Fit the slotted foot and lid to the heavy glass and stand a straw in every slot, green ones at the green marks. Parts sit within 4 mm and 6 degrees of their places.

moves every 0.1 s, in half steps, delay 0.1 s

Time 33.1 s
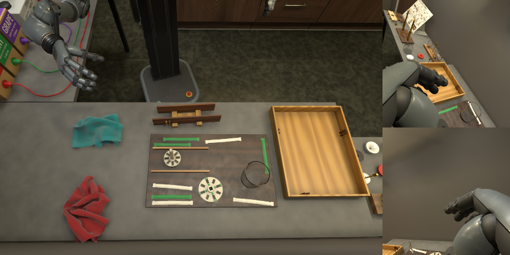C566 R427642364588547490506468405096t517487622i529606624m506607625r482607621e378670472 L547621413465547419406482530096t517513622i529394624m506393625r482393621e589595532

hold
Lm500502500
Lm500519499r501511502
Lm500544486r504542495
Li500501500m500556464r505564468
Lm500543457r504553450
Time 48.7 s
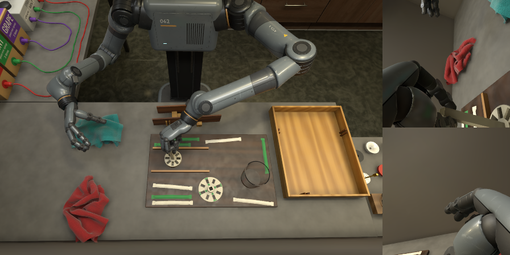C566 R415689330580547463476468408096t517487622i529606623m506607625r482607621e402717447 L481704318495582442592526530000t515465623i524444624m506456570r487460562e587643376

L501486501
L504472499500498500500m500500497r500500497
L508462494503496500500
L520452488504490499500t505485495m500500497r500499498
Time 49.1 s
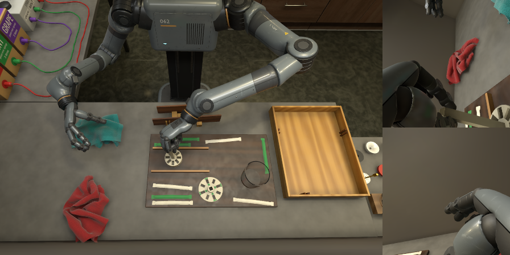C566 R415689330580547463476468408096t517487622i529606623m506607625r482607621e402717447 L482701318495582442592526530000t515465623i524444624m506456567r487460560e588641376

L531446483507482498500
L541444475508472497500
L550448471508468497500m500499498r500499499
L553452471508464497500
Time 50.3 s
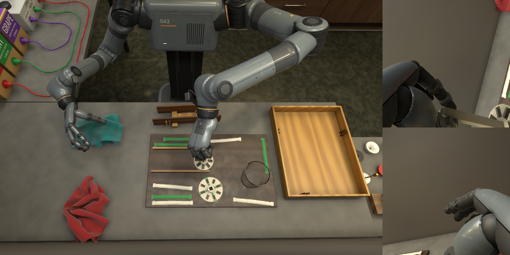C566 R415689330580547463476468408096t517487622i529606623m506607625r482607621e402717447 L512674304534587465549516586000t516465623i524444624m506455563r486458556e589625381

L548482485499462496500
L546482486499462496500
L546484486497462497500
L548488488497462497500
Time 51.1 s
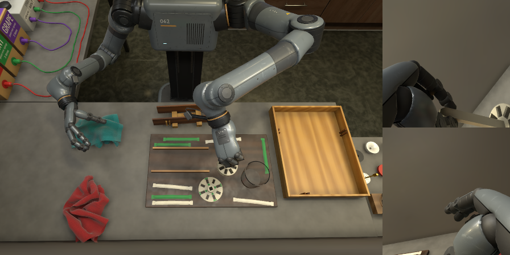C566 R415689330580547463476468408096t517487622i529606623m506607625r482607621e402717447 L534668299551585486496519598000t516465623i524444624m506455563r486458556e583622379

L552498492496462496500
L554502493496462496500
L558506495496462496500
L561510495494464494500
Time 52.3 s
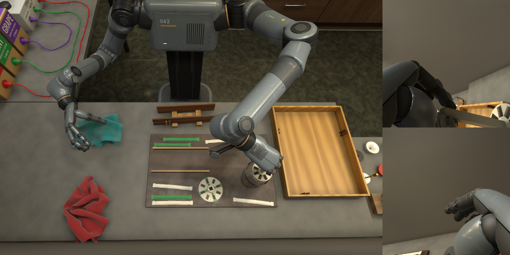C566 R415689330580547463476468408096t517487622i529606623m506607625r482607621e402717447 L563673297557581512442529576000t516465623i524444624m506455563r486458556e580625376

hold
L497502500
L496508501
L493516502501502499500t506484495i499515494
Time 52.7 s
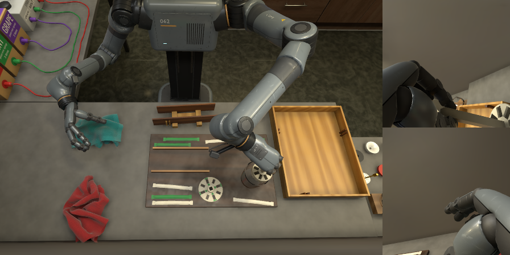C566 R415689330580547463476468408096t517487622i529606623m506607625r482607621e402717447 L562674297557581512442529576000t516465623i524444624m506455563r486458556e580626376

L493524502
L494534503503502500500
L497542503
L499550501t503485495
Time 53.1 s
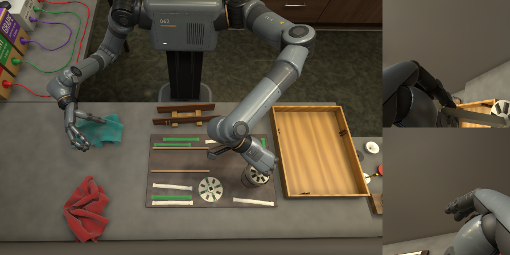C566 R415689330580547463476468408096t517487622i529606623m506607625r482607621e402717447 L561680297558581513443528577000t518466624i524444625m506455563r486458556e580627375

L500554500
L500556500
L500556500
L500548500
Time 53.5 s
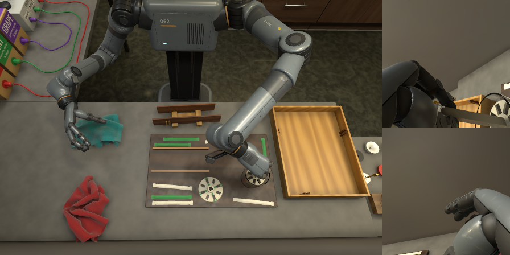C566 R415689330580547463476468408096t517487622i529606623m506607625r482607621e402717447 L561691297558581513443528578000t518466624i524444625m506455563r486458556e579632373

L500538500
L500526500
L500520500
L500512500
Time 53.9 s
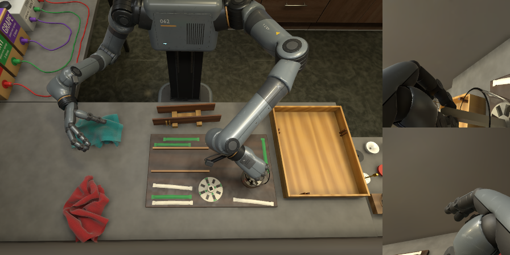C566 R415689330580547463476468408096t517487622i529606623m506607625r482607621e402717447 L561699297558581513443528578000t517465624i524444625m506455563r486458556e578636372

L500508500
hold
hold
Lt503489496i499512495
Lt501496499i500504499
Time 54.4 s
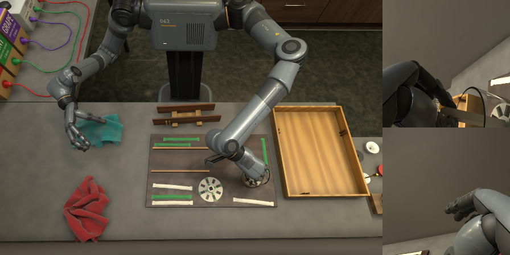C566 R415689330580547463476468408096t517487622i529606623m506607625r482607621e402717447 L561701297558581513443528577000t517465623i524443625m506455563r486458556e578637371

Lt500501500i500499500
Lt500501500i500499500
Lt500502500i500499500
Lt500503500i500498500
Lt501506500i501494499m500501502r500501502
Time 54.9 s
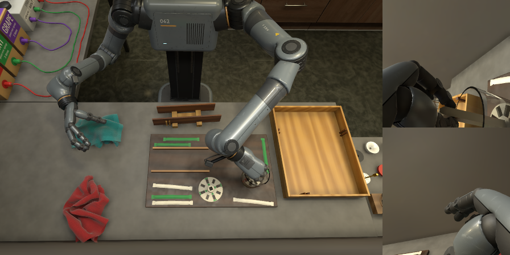C566 R415689330580546463476468408096t517487622i529606623m506607625r482607621e402717447 L561701297557581513443528578003t517467623i525441625m506455563r486458556e578637371

Lt500511500i501488499m500501506r500501505
Lt500515500i501485500r500502508
Lt500517500i502483500m500500506
Lt500517500i502483500m500500506r500501505
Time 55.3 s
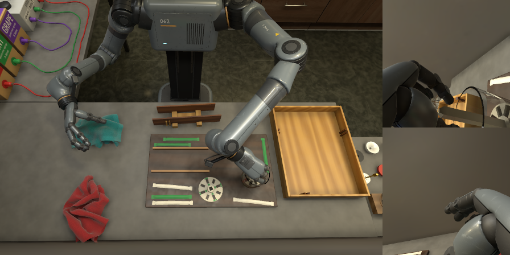C566 R415689330580546463476468408096t517487622i529606623m506607625r482607621e402717447 L561701297557581513443528578021t517479624i526428625m506456568r487459562e578637371

Li501488500m500500505r500500503
Lm500500504
hold
Lr500500501
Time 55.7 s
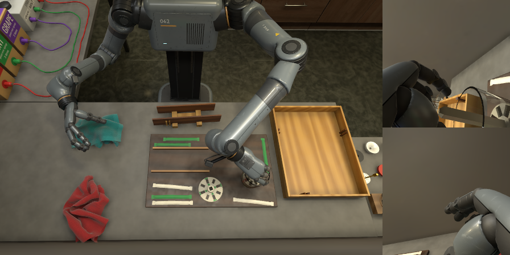C566 R415689330580547463476468408096t517487622i529606623m506607625r482607621e402717447 L561701297557581513443528578042t517494624i527414625m506456575r487460566e578637371

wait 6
L499496501
L497490500
L493480499
L490472499
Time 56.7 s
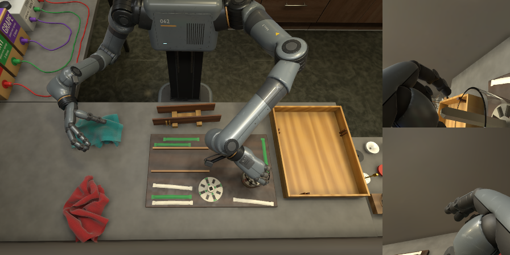C566 R415689330580547463476468408096t517487622i529606623m506607625r482607621e402717447 L561700297557581513443528578043t517494623i527414625m506456575r487460567e578637371

L487468499500502500500
L484470496500504500500
L476480493501510501500
L466492489501518501500
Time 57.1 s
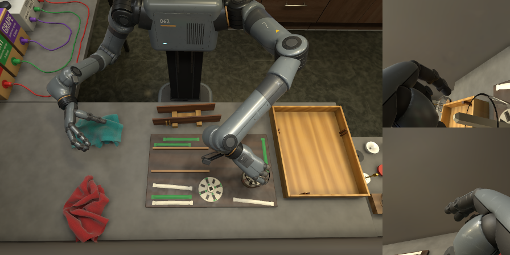C566 R415689330580547463476468408096t517487622i529606623m506607625r482607621e402717447 L558693296558581512445528579043t517494623i527414625m506456575r487460567e577634371

L456508488503524503500
L452518487506530503500
L449524487506534503500
L449526487504536504500
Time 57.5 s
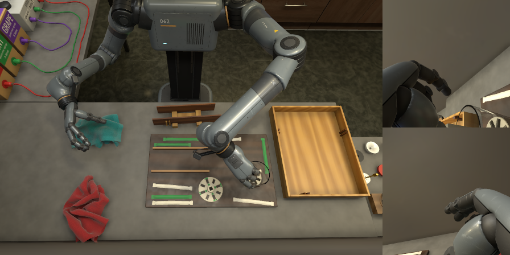C566 R415689330580546463476468408096t517487622i529606623m506607625r482607621e402717447 L548695293558582503461524589043t517494623i527414625m506456575r487460567e575634371

L449526487506534506500
L452526487507534504500
L453526488507536504500
L453526491506536503500
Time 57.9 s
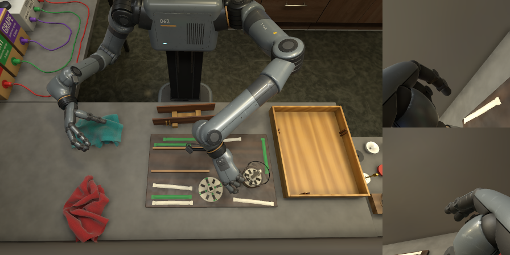C566 R415689330580547463476468408096t517487622i529606623m506607625r482607621e402717447 L537701290555583492485519597043t517494624i527414625m506456575r487460567e574635370

L453526494506534503500
L455528495507534504500
L453530497507534504500
L455530498504534504500
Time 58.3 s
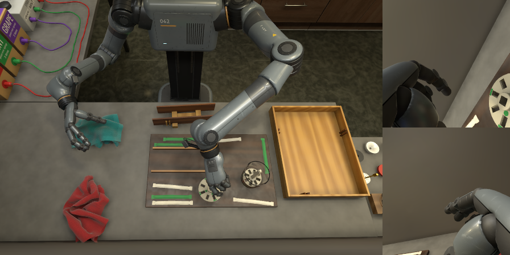C566 R415689330580547463476468408096t517487622i529606623m506607625r482607621e402717447 L527707289550585483510514599043t517494624i527414625m506456575r487460567e574637370

L459528499503532503500
L466524501503528503500
L475516500503520503500
L484510502501512501500
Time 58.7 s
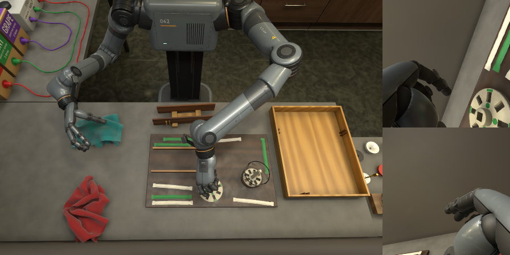C566 R415689330580547463476468408096t517487622i529606623m506607625r482607621e402717447 L518713288544586475531512594043t517494624i527414625m506456575r487460567e575640369

L493506502
hold
L500500500
hold
Lt500498500i500503500
L504506499t500496500i499505500
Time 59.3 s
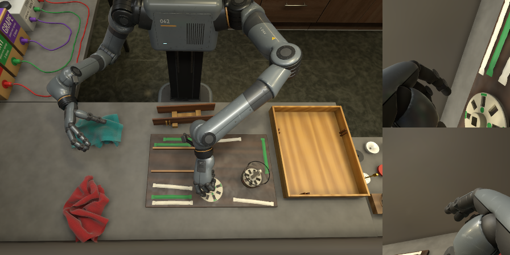C566 R415689330580547463476468408096t517487622i529606624m506607625r482607621e402717447 L517714288543586474534512593043t517494624i527414625m506456575r487460567e574640369

L506514497
L508528494t500497500i499505500
L511538491t500497500i499505500
L513538493t500497500i499505500
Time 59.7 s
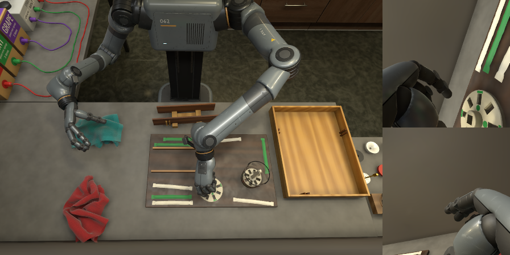C566 R415689330580547463476468408096t517487622i529606623m506607625r482607621e402717447 L518718287543587474534511593036t517490623i527420625m506456575r487460567e574642369

L511534494t500497500i500505500
L506528497t500497500i500505500
L501522499t500496500i500505500
L501516499t500496500i500505500
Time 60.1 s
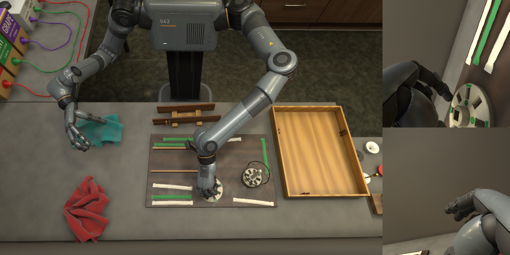C566 R415689330580547463476468408096t517487622i529606623m506607625r482607621e402717447 L520725286543587474534511593030t517487624i526426625m506456575r487460567e574646368

L501510499t500496500i500505500
Lt500496500i500505500
Lt500496500i500505500
Lt500495500i500505500
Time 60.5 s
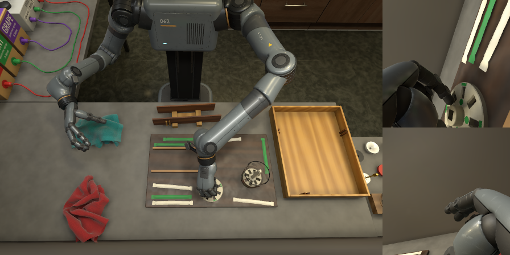C566 R415689330580547463476468408096t517487622i529606623m506607625r482607621e402717447 L520727286543587474534512593023t517483624i526431625m506456575r487460567e573647368

Lt500495500i500505500
Lt500495500i500505500
Lt500495500i500505500
Lt500497500i500503499
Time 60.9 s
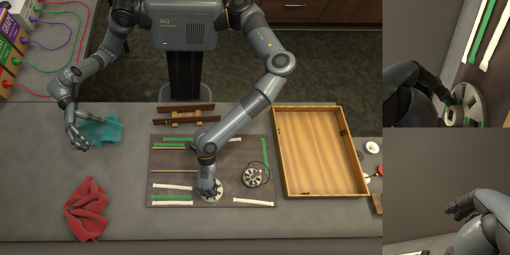C566 R415689330580547463476468408096t517487622i529606623m506607625r482607621e402717447 L520727286543587474534512593016t517478624i525436625m506456575r487460567e573647368

Lt500491498i499509497m500500498r500500498
Lt501485496i499514494m500500497r500500497
Lt502484496i499515495
Lt503482496i499515495m500500497r500500497
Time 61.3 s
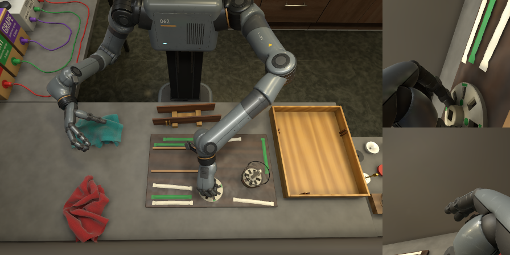C566 R415689330580547463476468408096t517487622i529606623m506607625r482607621e402717447 L520727286543587474534512593014t515478624i525438624m506456573r487460565e573647368

Lm500500497r500500497
Lm500500497
L500494500m500500497r500500497
L501484501
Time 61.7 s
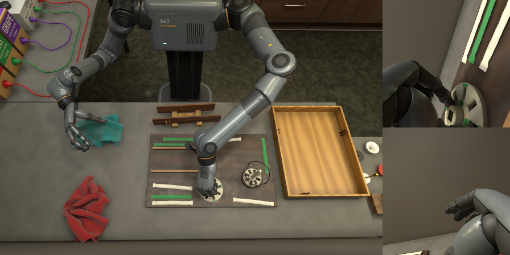C566 R415689330580547463476468408096t517487622i529606623m506607625r482607621e402717447 L520727286543587474534512593014t515478624i525439625m506456569r487460561e573647368

L506468503m500500497r500500497
L514454503501500499500
L525436502500498497500t504481496m500500497r500499498
L537422505500498497500
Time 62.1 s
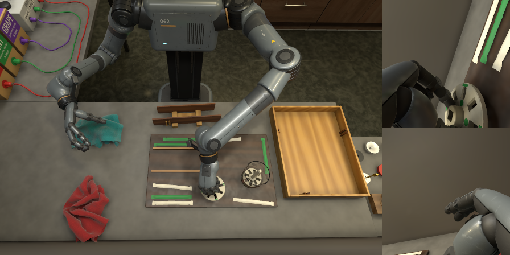C566 R415689330580546463476468408096t517487622i529606623m506607625r482607621e402717447 L522719286543586474534511593014t515478624i525439625m506456566r487460558e575644369

L550412509500498497500
L560410510500496497500m500499498r500499499
L567414514500494497500
L572420517499492499500
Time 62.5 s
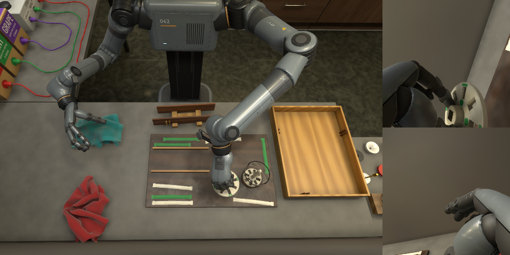C566 R415689330580546463476468408096t517487622i529606623m506607625r482607621e402717447 L533701288546585474532511594014t516477624i525438625m506455564r487458557e584634375

L581432520500490500500
L585448524500490503500
L584468525500490503500
L575480523500492503500
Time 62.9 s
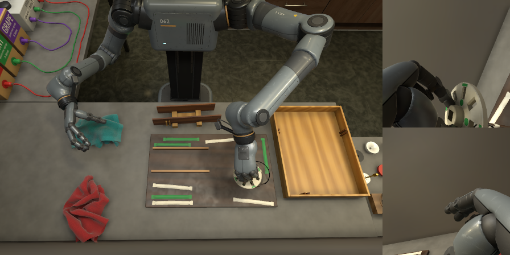C566 R415689330580546463476468408096t517487622i529606623m506607625r482607621e402717447 L551688293546585477526512596014t516477624i525438625m506455563r487458557e596628386

L555492517500494500500
L536498512500496500500
L517502505
hold
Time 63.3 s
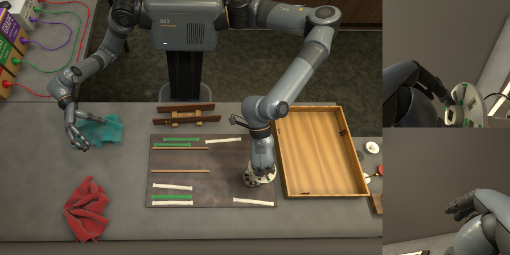C566 R415689330580546463476468408096t517487622i529606623m506607625r482607621e402717447 L561686296547586478522513597014t516477624i525438625m506455563r487458557e603627394

Lt505482495r500499500
hold
Lt505483496i499513495
L500502500t503485497i499512496
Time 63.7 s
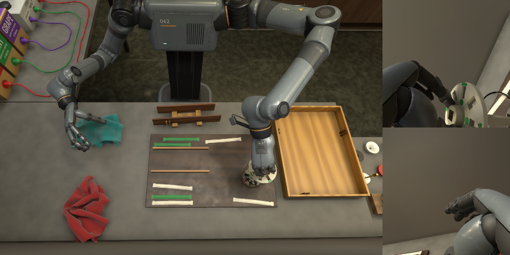C566 R415689330580547463476468408096t517487622i529606623m506607625r482607621e402717447 L561686296547586478522512597015t517478624i525438625m506455563r486457557e603627395

L501508501501500499500t502486497i499510497
L500514503t502487497i499509497
L500518503t502488497
L501520501t502489498i499508498
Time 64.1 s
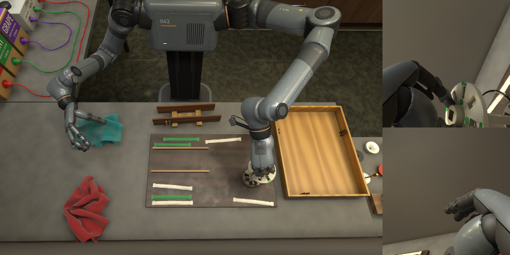C566 R415689330580547463476468408096t517487622i529606623m506607625r482607621e402717447 L562688297547586479522512597015t517478624i525438625m506455563r486457557e603628394

L500518500
L500518500
L500518500
L499522501t501490498
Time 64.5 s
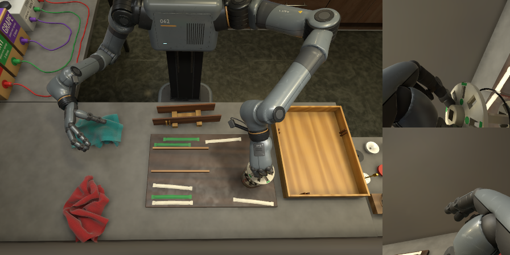C566 R415689330580547463476468408096t517487622i529606623m506607625r482607621e402717447 L562693296547586479522512597015t518478624i525438625m506455563r486457557e603629394

L499524501
L500526500
L500526500
L501524501
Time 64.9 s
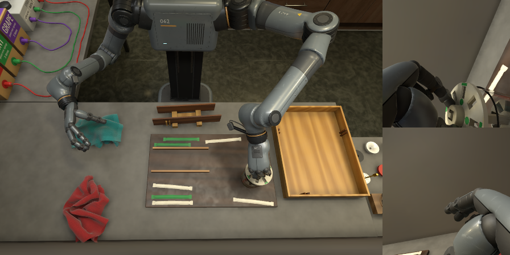C566 R415689330580547463476468408096t517487622i529606623m506607625r482607621e402717447 L562698296547586479522512597015t517478624i525438625m506455563r486457557e603631393

L501520501
L500512500
L499508501
hold
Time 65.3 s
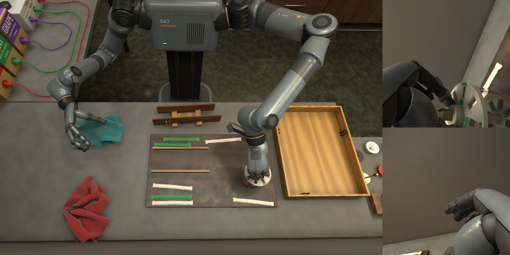C566 R415689330580547463476468408096t517487622i529606623m506607625r482607621e402717447 L562702297547586479522512597015t517478624i525438625m506455563r486457557e603632392

hold
hold
Lt500499500i500498500
Lt500499500
Lt500499500
Lt501500500i500498500
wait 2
Lt499500500i500498500
Lt499500500
Li500498500
Li500497500
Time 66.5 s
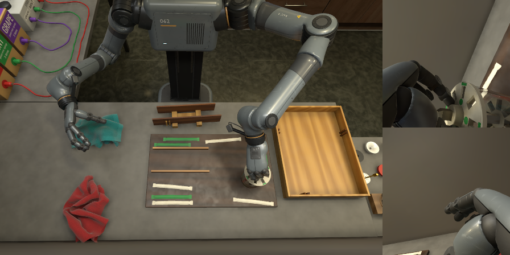C566 R415689330580546463476468408096t517487622i529606623m506607625r482607621e402717447 L562702297547586479522512597017t516478624i525435625m506455563r486457557e603632392

Li500496501
Li500496501
Li500496501
L501498499i500498500
L501494499i500499500
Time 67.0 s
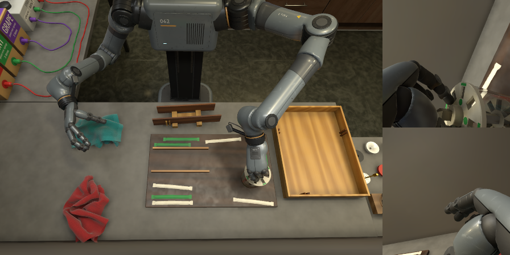C566 R415689330580546463476468408096t517487622i529606623m506607625r482607621e402717447 L562702297547586479522512597019t516478624i526430626m506455563r486457557e602632392

L501486501
L500478503
L497468503
L496460501i500499500
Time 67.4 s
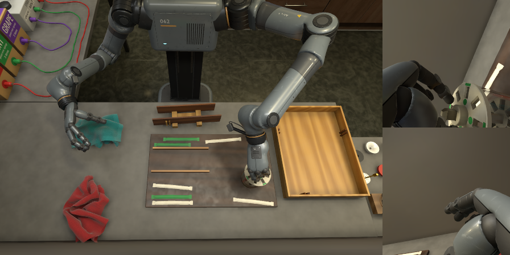C566 R415689330580547463476468408096t517487622i529606623m506607625r482607621e402717447 L562700297547586479522512597019t516478624i526429626m506455563r486457557e603631392

L493456502i500498500
L493458502
L493464502i500498500
L496476501
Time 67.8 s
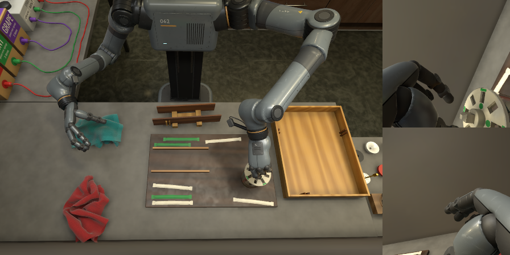C566 R415689330580547463476468408096t517487622i529606623m506607625r482607621e402717447 L560691297547586479522512597020t516478624i526428626m506455563r486457557e603629394

hold
L500496500
hold
hold
hold
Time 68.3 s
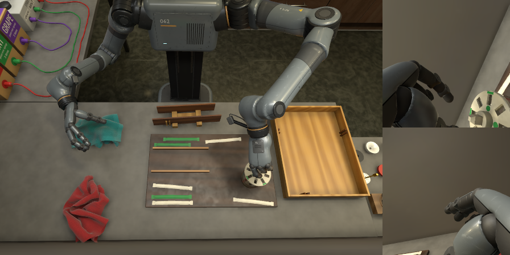C566 R415689330580547463476468408096t517487622i529606623m506607625r482607621e402717447 L560687298547586479522512597021t516478624i526427626m506455563r486457557e603628394

Lt500504501i500495501m500500501
Lt500514501i501485501m500501503r500501502
Lt501525500i502478500m500500506r500501504
Lt501528498i502474497m500501510r500501505
Lt501520498r500501505
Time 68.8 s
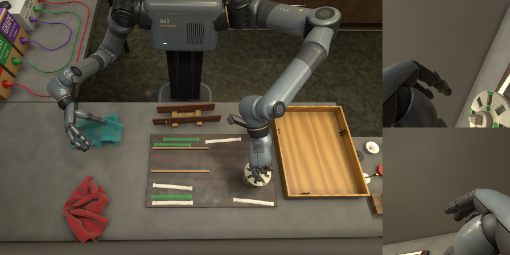C566 R415689330580547463476468408096t517487622i529606623m506607625r482607621e402717447 L560687297547586479522512597046t516495625i528409627m506456567r487458559e603628394

Lt501513498r500501505
Lt500506498m500500503r500501505
Lt500503499i500499500
Lm500500501
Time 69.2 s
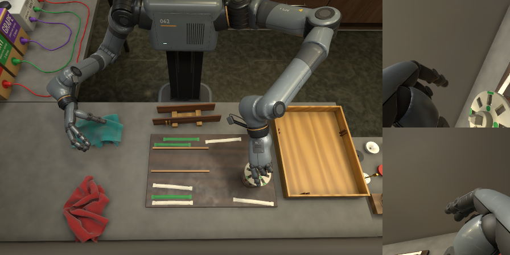C566 R415689330580547463476468408096t517487622i529606623m506607625r482607621e402717447 L560687298547586479522512597070t517512622i529395624m506456575r487459566e603628394

hold
hold
L500500500500496503500
L500500503499492504500
L502500507497486509500
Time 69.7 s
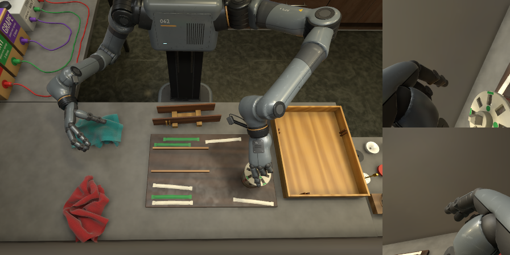C566 R415689330580547463476468408096t517487622i529606623m506607625r482607621e402717447 L560687298547586480521512597071t517513622i529395624m506456575r487459567e603628394

L503500508496480513500
L506502511493472516500
L505504515495468517500
L505504515495468517500
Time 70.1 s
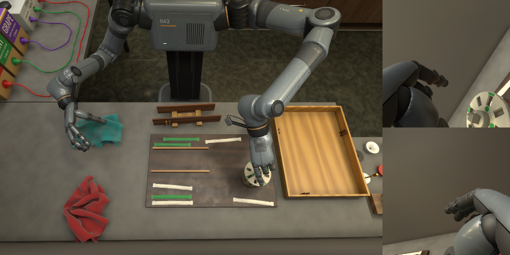C566 R415689330580547463476468408096t517487622i529606623m506607625r482607621e402717447 L560688299542589483505516599071t517513622i529395624m506456575r487459567e603628394

L506504517495468517500e499494501
L506506520495468517500
L507508521495468517500
L507510524495468517500
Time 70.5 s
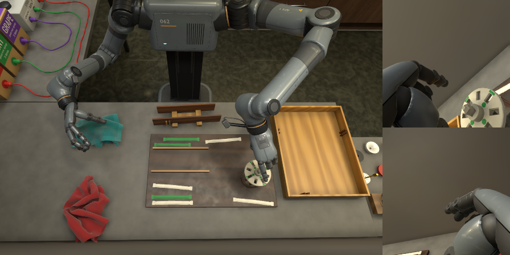C566 R415689330580546463476468408096t517487622i529606623m506607625r482607621e402717447 L561689303533594489479519596071t517513622i529395624m506456575r487459567e603628394

L509512525495468517500
L510512527496468516500
L510516530496466516500
L510518530496466516500
